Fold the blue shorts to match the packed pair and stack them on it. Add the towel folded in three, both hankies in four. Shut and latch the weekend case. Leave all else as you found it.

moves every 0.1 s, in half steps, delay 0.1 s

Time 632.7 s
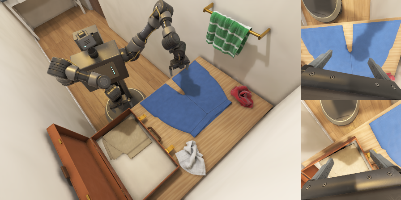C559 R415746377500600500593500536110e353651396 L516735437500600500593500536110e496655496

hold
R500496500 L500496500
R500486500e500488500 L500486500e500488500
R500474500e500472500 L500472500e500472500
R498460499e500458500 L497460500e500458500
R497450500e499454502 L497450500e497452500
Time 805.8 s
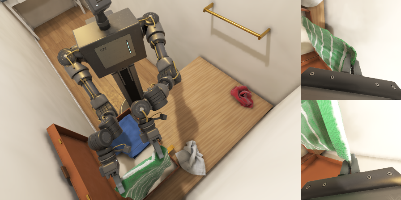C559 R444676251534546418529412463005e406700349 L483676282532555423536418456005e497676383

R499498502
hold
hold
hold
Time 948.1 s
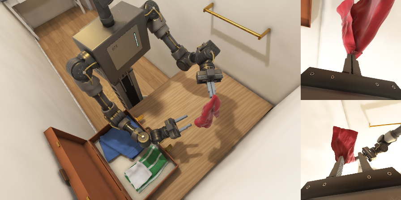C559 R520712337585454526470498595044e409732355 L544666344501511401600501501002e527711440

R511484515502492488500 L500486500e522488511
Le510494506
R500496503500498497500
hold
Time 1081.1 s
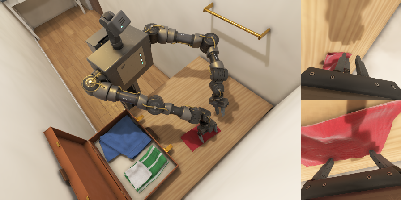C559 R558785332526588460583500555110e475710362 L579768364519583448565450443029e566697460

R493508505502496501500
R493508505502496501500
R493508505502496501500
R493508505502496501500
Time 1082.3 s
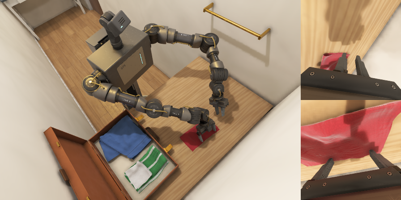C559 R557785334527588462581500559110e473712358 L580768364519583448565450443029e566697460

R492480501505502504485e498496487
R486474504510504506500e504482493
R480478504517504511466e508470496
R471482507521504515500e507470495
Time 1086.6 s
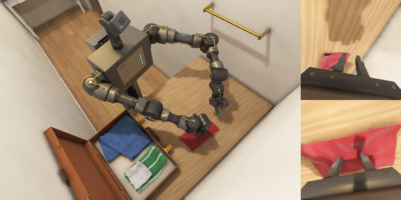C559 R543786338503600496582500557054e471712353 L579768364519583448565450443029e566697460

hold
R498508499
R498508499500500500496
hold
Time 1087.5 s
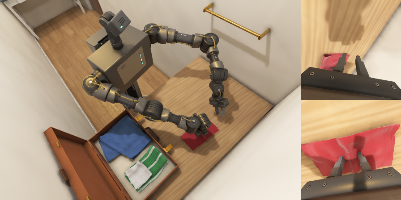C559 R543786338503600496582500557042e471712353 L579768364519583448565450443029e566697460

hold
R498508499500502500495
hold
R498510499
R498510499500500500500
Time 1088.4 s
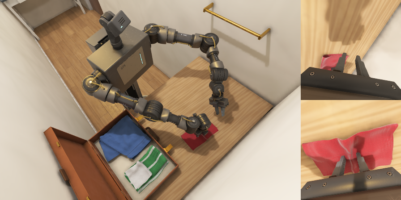C559 R543786338503600496582500557034e471712353 L579768364519583448565450443029e566697460

R497510500500500500496
hold
R498508499
hold
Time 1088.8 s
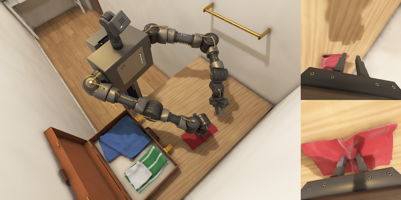C559 R543786338503600496582500557030e471712353 L579768364519583448565450443029e566697460

R500510500
hold
hold
hold
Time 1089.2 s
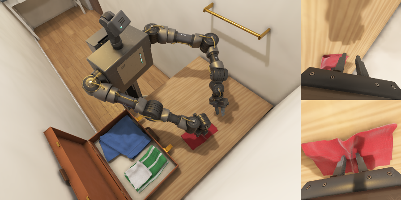C559 R543786338503600496582500557030e471712353 L579768364519583448565450443029e566697460

R497510500500500500495
hold
hold
hold
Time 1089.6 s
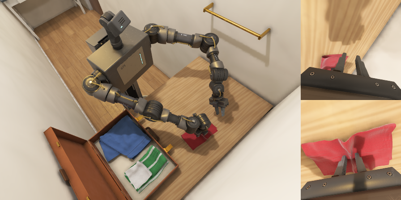C559 R543786338503600496582500557026e471713353 L579768364519583448565450443029e566697460

R500508500502500501496
hold
R500510500
hold
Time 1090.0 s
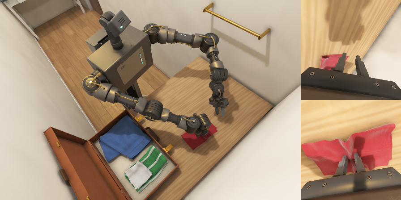C559 R543786338503600496582500557022e471712353 L579768364519583448565450443029e566697460

R497508500500500500496
hold
hold
R498510499
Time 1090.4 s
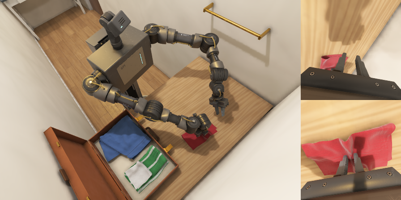C559 R543786338503600496582500557019e471712353 L579768364519583448565450443029e566697460

R498510499500500500494
hold
R499508502
hold
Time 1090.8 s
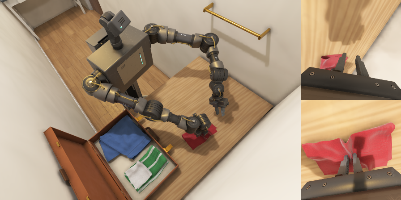C559 R543786338503600496582500557013e471712353 L579768364519583448565450443029e566697460

R499510502500502500493
R497510500500502500493
hold
R498508499
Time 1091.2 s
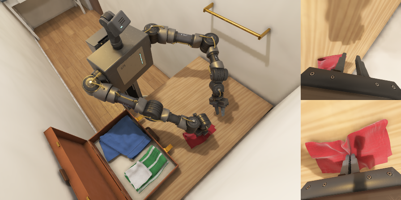C559 R543786338503600496582500557004e471712353 L579768364519583448565450443029e566697460

hold
R497510500
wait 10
R497508500
hold
R498510499
hold
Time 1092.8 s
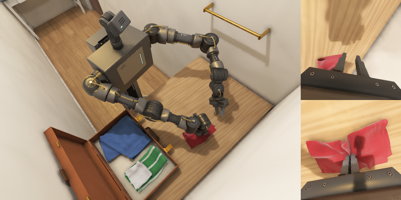C559 R544786338503600496582500557004e471712353 L579768364519583448565450443029e566697460

hold
hold
hold
R497508500
hold
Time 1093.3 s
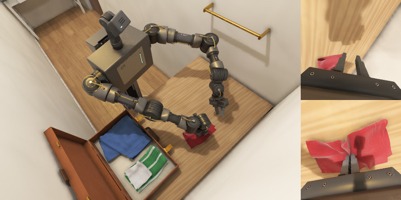C559 R544786338503600496582500557004e471712353 L579768364519583448565450443029e566697460

hold
R497510500
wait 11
R497508500
hold
R498510499
hold
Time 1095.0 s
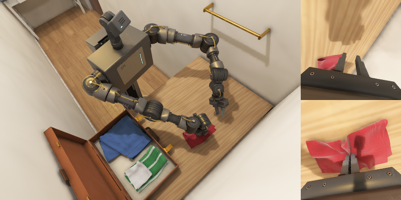C559 R544786338503600496582500557004e471712353 L579768364519583448565450443029e566697460

hold
hold
R497508500
hold
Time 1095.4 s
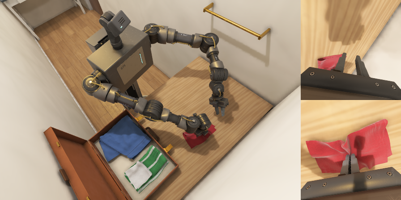C559 R544786338503600496582500557004e471712353 L579768364519583448565450443029e566697460

hold
R497510500
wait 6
R498502499
R496502499
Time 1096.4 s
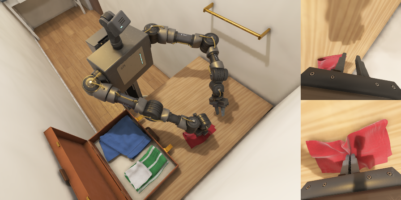C559 R544786338503600496582500557004e471712353 L579768364519583448565450443029e566697460

R496500499500500500495
R496494499
R496488499
R496482499498500499500
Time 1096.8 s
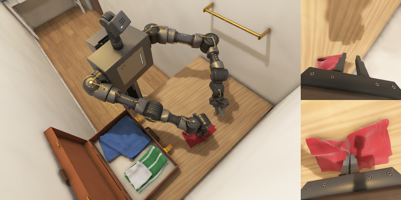C559 R543786338503600496582500557002e471713353 L580768364519583448565450443029e566697460

R494482500
R494482500
R494484500
R496486499
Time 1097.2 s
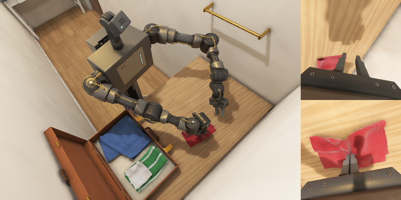C559 R542783338504600495582500557002e470714351 L580768364519583448565450443029e566697460

R497488500498500499500
R498492499
R498496499
hold
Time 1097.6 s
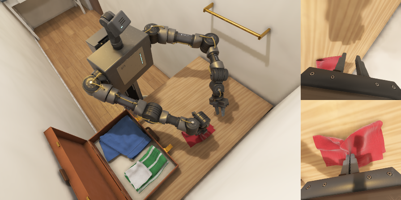C559 R542780338504600494582500557002e469715351 L580768364519583448565450443029e566697460

hold
hold
R499498502
R499494502e502490501 Le498498499
R500488500e503484503 L500502500
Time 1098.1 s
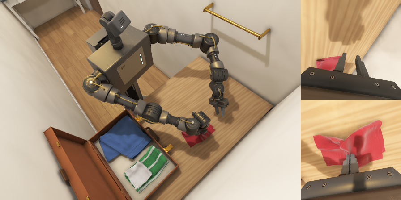C559 R541780338504600494582500557002e469715351 L580768364519583448565450443029e566697460

R500478500e502476501 Le497492497
R499474502e500474500 Le497490497
R500466500e500466500 Le497484497
R498464499e500462500 Le494484498
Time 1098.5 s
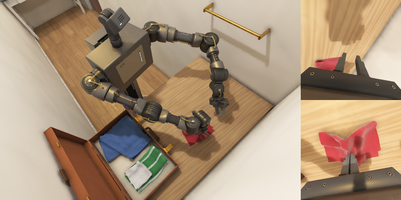C559 R541775338504600494582500557002e469710351 L580768364519583448565450443029e565696460

R500458500e500458500 Le494484498
R500456500e500456500 Le493482496
R500456500e500456500 Le493482496
R500454500e500454500 Le491480495
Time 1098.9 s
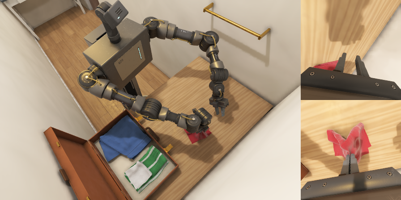C559 R542767338504600494582500557002e469702351 L580768364519584448565450443029e564692459

R499456502e500456500 Le491482495
R499458502e500458500 Le491482495
R498462499e500462500 Le491484495
R498468499e500466500 Le494484495
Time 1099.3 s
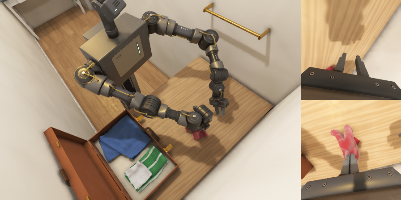C559 R542758338504600494582500557002e469693351 L580768364519584449565450443029e562688458

R500472500e500472500 L497498500e494486495
R500478500e502478501 Le496490499
R500484500 L500496500
R500492500
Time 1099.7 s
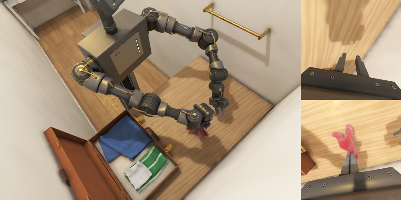C559 R541753338504600494582500557002e469687351 L579768364519584448565450443029e561686457

hold
R500498500
hold
hold
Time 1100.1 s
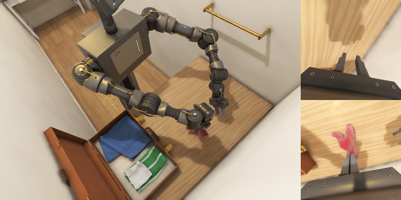C559 R542753338504600494582500557002e469687351 L580768364519583448565450443029e561686457

hold
L500500500
hold
hold
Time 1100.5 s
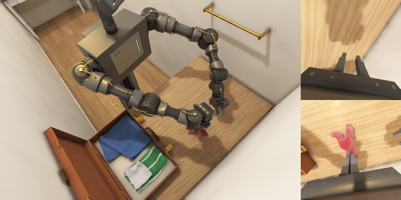C559 R541753338504600494582500557002e469687351 L580768364519583448565450443029e561685457

hold
hold
hold
hold
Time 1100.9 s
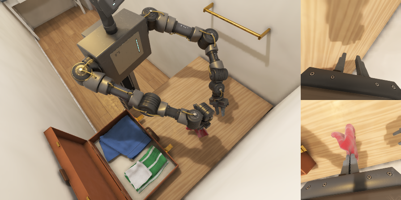C559 R541753338504600494582500557002e469687351 L580768364519583448565450443029e561686457

hold
L496498499497500503500
L493496496494502508500
L488492495491504513500
L485490496489504517497
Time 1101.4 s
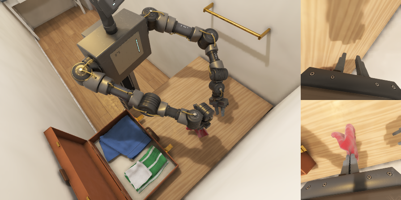C559 R541753338504600494582500557002e469687351 L579768363517583447566450444029e561686458

L481490494485504521500
L478488492482506524500
L478486492482506524500
L479484490482506524496
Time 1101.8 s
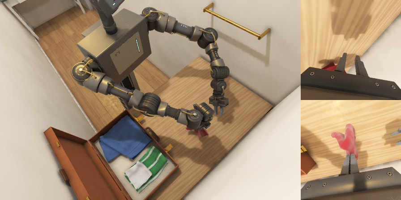C559 R541753338504600494582500557002e469687351 L575766362504579439571455446026e561687462

L478486492482506527500
L479484490481506526500
L481486492483504523500
L481490494486504520500
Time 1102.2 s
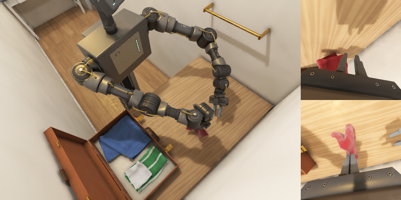C559 R541753338504600494582500557002e469687351 L571763360489570430576461448022e561690465

L485490496490504515500
L491492498491504511497
L494496498495502506497
hold
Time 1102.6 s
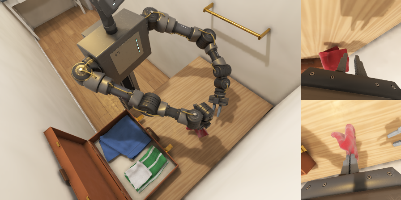C559 R541753338504600494582500557002e469687351 L569761359480564426579465449022e560692466

hold
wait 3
R498500499500496500500 L500498500
R497498500499490502500
R496498499497482500500 L500498500499500502500
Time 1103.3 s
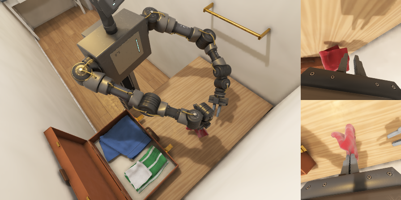C559 R541753338504600494582500557002e469687351 L568761359478562425579466449019e560693466

R496498499497476500500
R493498496497470500500 L500498500499500504500
R493496496494466500500
R493498496494464500500 L500498500499502504500
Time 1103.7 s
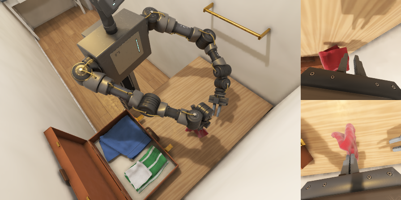C559 R541752337505600493572501569002e469687350 L568760359477561424580467450019e560693466

R493498496494464500500
R493496496494464500500 L500498500499502504500
R493496496494464500500
R494498498496466502500 L500496500497500503500
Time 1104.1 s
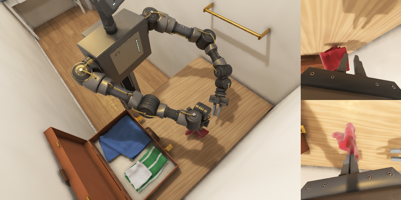C559 R539752336507599490553505585002e468688349 L568760359475560424580469449019e560693465

R494498498496466502500 L498496499497500503500
R494496498494464500500 L500498500499500504500
R491496498494464500500 L500498500499502504500
R491498498494464500500
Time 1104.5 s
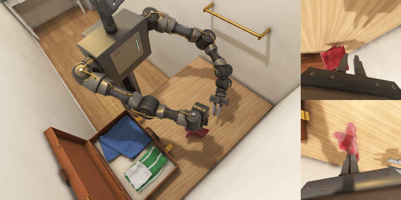C559 R538751336509599489531508595002e467689348 L568760359473559424581470449019e560693465

R493498496494464500500 L498498499497500503500
R493498496494464500500 L498498499499500504500
R494498498496464502500 L499498502499500504500
R493498499497464500500
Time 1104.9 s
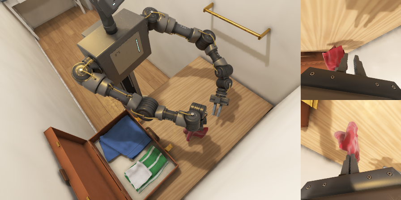C559 R537751335511599487509512599002e466691346 L568759359472557423581472449019e560693464

R494496498496464499500 L499498502497502503500
R493498499494464500500e487524502 L500496500499502504500
R494498498494464500500e487536515 L498498499499502504500
R493498499494466500500e486544522 L500498500
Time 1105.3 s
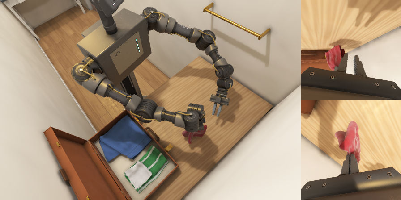C559 R536750335515598487481515597002e464693345 L568759359469556423581473448019e559693464

R493498496494466500500e488542521 L499500502497500503500
R494496498494464500500e489536522 L502496501499500504500
R494498498494464500500e490532521 L500498500499500504500
R493498499494464500500e492528519
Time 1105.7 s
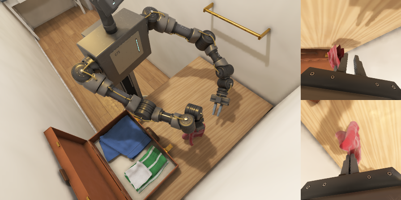C559 R534750335517598488458518589002e462701349 L568759359468554422582475448019e559693463

R491498498494466500500e494524519 L500500500499500504500
R494496498494468500500e494520516 L500498500
R496500499494472500500 L499498502497502503500
R497498500496478499500e497512510 L499498502499502502500
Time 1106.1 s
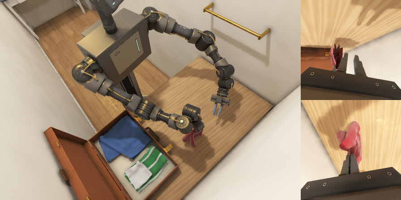C559 R533750334520597489439521576002e460705353 L568758359466553422582477448019e559693463

R496500499498484499500 L500500500
R497500500
hold
R500498500499500502500
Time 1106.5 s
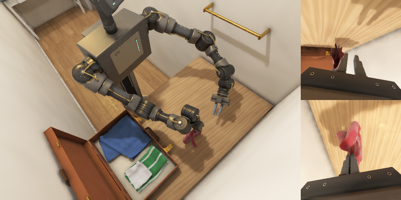C559 R532749334522597490430523568002e460707354 L568758359465552422582477448019e559693462

hold
hold
hold
hold
